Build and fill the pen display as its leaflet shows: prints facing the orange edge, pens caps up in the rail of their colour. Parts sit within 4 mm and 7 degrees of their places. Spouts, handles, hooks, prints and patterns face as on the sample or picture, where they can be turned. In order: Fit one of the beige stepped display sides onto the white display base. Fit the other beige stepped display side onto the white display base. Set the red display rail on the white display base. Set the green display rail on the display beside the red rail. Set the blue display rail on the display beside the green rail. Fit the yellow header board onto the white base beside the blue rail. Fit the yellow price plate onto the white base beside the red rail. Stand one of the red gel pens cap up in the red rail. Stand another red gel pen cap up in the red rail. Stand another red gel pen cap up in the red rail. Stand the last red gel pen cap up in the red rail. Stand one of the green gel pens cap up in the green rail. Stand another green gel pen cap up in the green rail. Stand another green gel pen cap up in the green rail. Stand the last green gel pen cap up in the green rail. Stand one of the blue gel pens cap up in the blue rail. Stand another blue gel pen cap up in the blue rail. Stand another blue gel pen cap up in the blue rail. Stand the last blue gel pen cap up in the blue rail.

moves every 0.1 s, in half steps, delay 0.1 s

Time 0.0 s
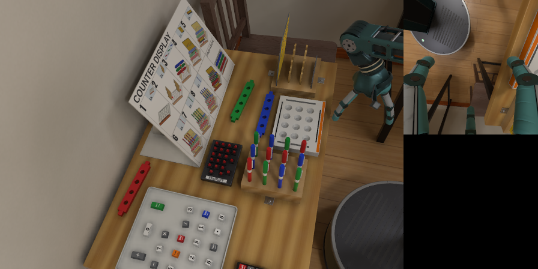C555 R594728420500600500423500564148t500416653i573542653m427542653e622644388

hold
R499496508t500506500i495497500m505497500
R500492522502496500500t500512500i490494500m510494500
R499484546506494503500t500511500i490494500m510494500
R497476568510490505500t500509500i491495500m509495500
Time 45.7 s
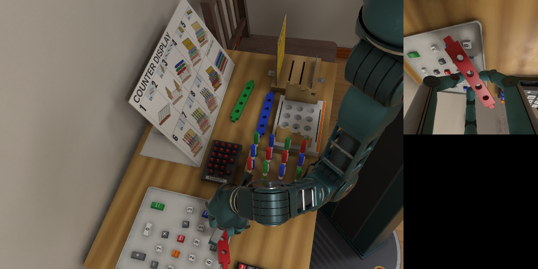C555 R486721328468594488553507416030t500478651i523513652m482511650e556707352

hold
R500496500
R500486500e498486500
R500472500e500470500
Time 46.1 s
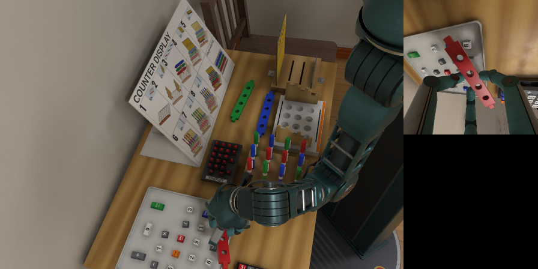C555 R486720328468594488553508416030t500478651i523513652m482511650e556706352

R500456500e498458500
R500448500e494456495
R500446500e494456495
R500454500e498456498
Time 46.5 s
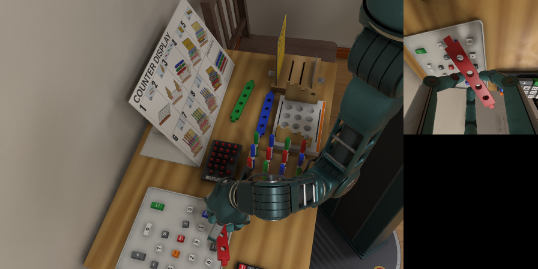C555 R486712328468594488553508416030t500478651i523513652m482511650e555700352

R500460500e500456500
R500458500e500456500
R500456500e500456500
R500454500e500456500
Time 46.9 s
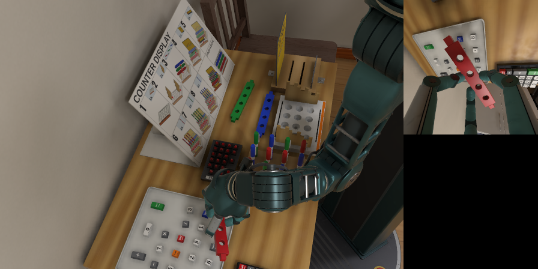C555 R486701328468594489553508416030t500478651i523513652m482511650e555688351

R500456500e500456500
R500458500e500456500
R500466500e506458505
R500478500e507464507
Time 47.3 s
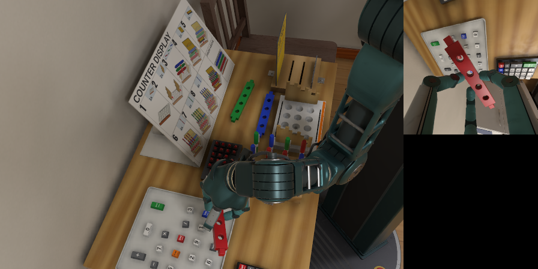C555 R486693328468594489553508416030t500478651i523513652m482511650e555681351

hold
hold
hold
hold
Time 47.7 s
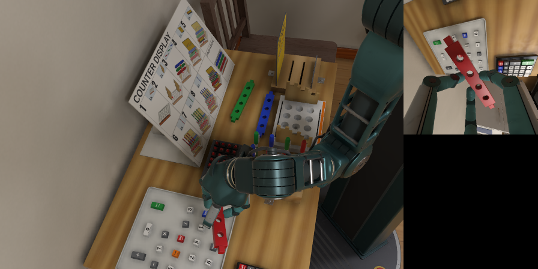C555 R486691328468594489553508416030t500478651i523513652m482511650e556677352

hold
B500500499
B500500494
B500500485
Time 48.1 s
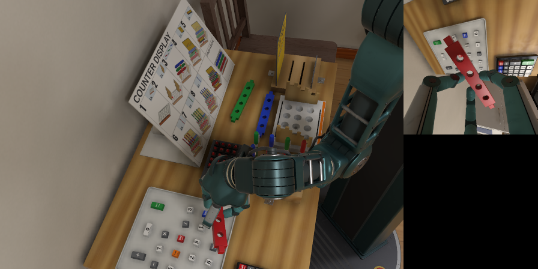C555 R486691328468594489553508416030t500478651i523513652m482511650e556677352

B500500474
R500498502 B500500465
B500500457
B500500449
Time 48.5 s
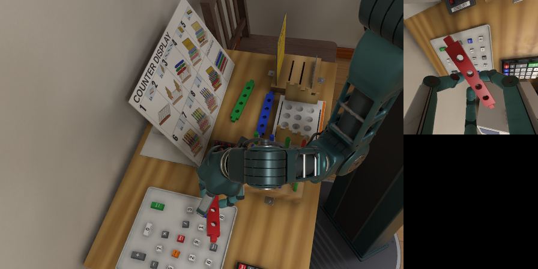C555 R483691336467594491546508412030t500478651i523513652m482511650e555677354

R500500502 B500500442
B500500435
B500500430
B500500424
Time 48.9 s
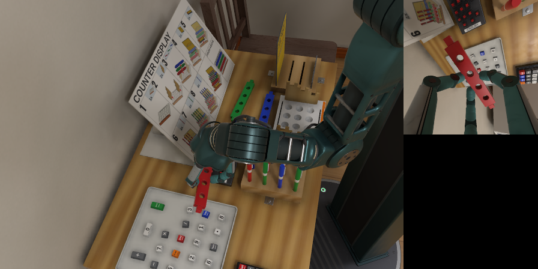C555 R479691356466594498528508404030t500478651i523513652m482511650e553677360

B500500420
B500500417
B500500415
B500500414
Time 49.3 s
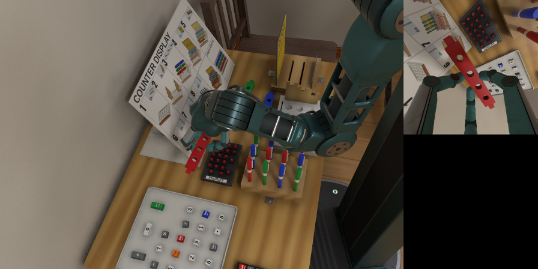C555 R478691377466594505508508401030t500478651i523513652m482511650e552677365

R500500500500502500500 B500500413
B500500414
B500500416
B500500420
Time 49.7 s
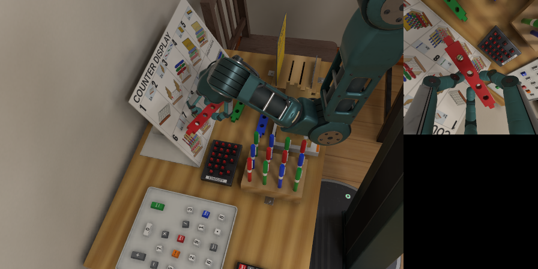C555 R484691402469594513483508402030t500478651i523513652m482511650e552677372

B500500424
B500500429
B500500435
B500500441
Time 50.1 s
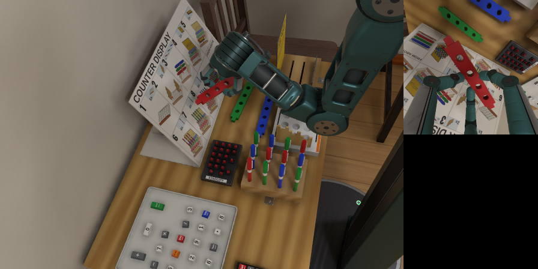C555 R493691422472594519462508408030t500478651i523513652m482511650e553677379

B500500449
B500500457
R500498498 B500500465
B500500474
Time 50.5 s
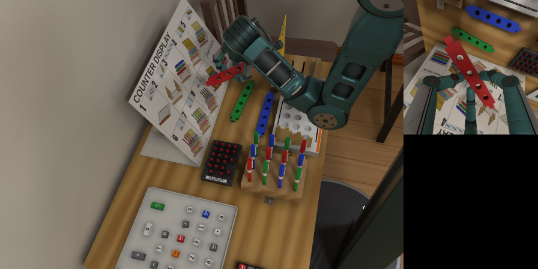C555 R502691434475594523449508414030t500478651i523513652m482511650e555677383

R498500498500498500500 B500500483
hold
B493500498
B480500501
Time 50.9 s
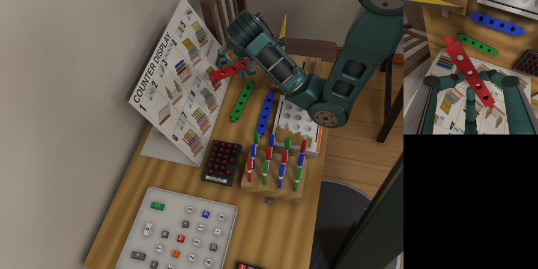C555 R505691437476594524446508416030t500478651i523513652m482511650e556677384

B463500501
B451500501
B442500501
B439500500
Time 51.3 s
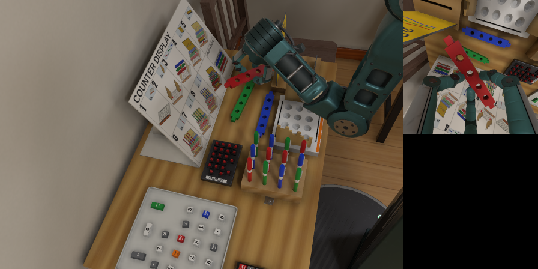C555 R520691426476594524447508416030t500478651i523513652m482511650e572677373

B440500500
B448500500
B460500500
B474500500
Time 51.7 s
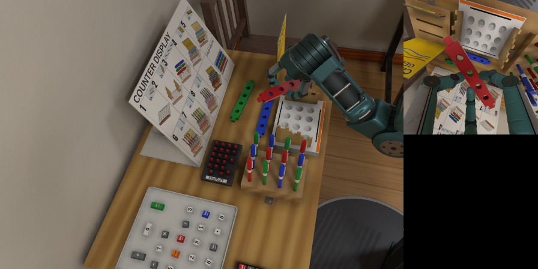C555 R538690413476594524447508416030t500478651i523513652m482511650e589677360

B489500500
hold
hold
hold
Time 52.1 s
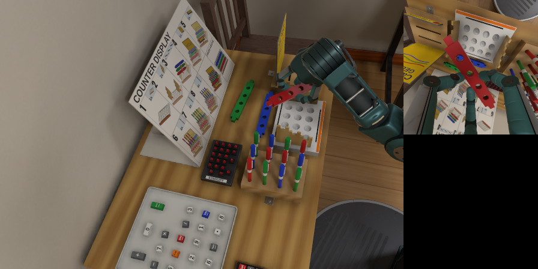C555 R540691411476594524447508416030t500478651i523513652m482511650e592677359

R502498498
hold
hold
hold
